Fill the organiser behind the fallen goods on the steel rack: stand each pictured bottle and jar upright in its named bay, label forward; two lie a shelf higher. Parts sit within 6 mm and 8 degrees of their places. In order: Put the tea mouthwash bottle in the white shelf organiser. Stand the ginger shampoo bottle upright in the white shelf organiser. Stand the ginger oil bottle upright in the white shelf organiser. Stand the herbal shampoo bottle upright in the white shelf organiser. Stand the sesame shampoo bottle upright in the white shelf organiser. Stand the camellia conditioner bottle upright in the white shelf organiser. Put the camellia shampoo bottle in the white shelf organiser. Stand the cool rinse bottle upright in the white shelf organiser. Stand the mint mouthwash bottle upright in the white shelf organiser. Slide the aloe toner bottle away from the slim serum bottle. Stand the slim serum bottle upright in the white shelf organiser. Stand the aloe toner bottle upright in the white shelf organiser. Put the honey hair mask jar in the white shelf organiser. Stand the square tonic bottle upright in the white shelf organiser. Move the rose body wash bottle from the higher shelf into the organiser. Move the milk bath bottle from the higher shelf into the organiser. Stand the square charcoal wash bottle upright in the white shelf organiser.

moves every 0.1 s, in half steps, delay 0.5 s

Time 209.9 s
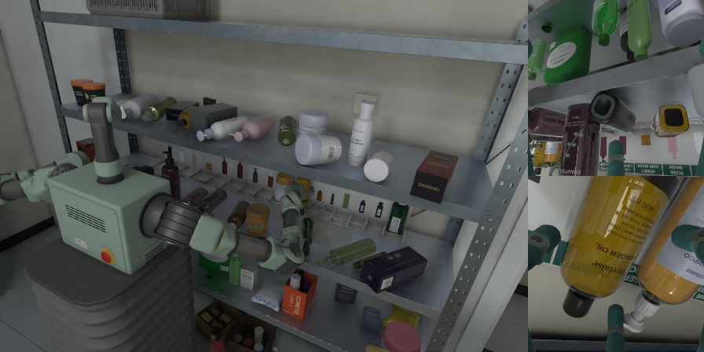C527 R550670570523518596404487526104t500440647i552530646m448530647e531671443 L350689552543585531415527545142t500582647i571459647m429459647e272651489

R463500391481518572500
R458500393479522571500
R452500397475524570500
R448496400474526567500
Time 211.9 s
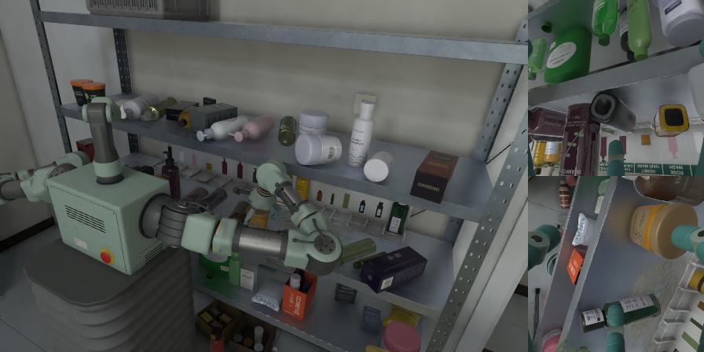C527 R503659488483589542559475577104t500440647i552530646m448530647e545632407 L350689552543585531415527545142t500582647i571459647m429459647e272651489

hold
hold
B499500500
B493504500
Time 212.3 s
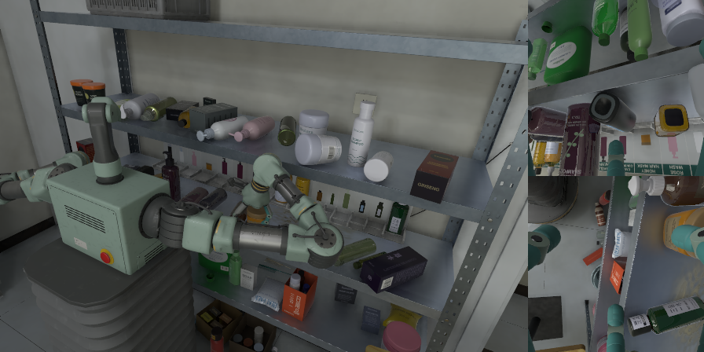C527 R496655480476592531572496570104t500440647i552530646m448530647e545628408 L350689552543585531415527545142t500582647i571459647m429459647e272651489

B482511500
B469519501
B458524501
B452528502
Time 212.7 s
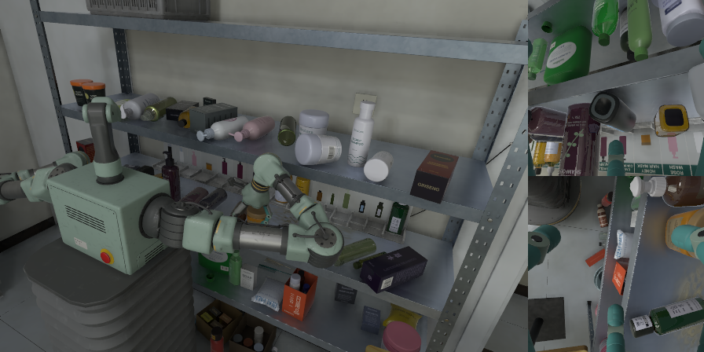C527 R496655480475592530572496570104t500440647i552530646m448530647e545628408 L350689552543585531415527545142t500582647i571459647m429459647e272651489

B450530501
R501498503 B452529501
B458525501
B468519501
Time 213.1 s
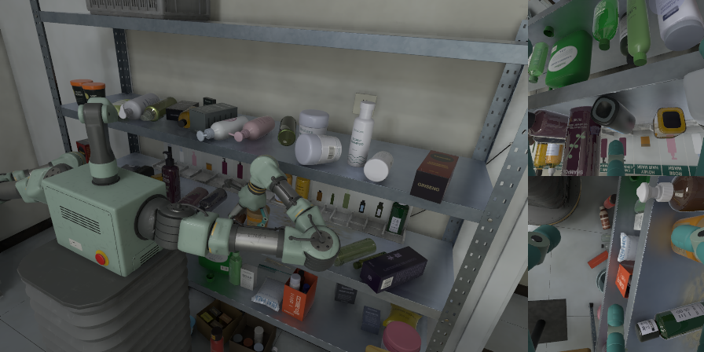C527 R491656477474592530572497570104t500440647i552530646m448530647e538628403 L345689548542586530414526545142t500582647i571459647m429459647e265651484

B480512501
hold
hold
hold
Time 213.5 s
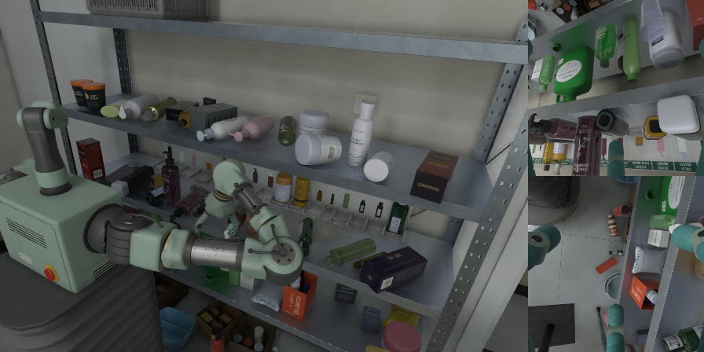C527 R467654462476592531571496570104t500440647i552530646m448530647e518628391 L321689533543585531415527545142t500582647i571459647m429459647e245651471

hold
hold
hold
hold
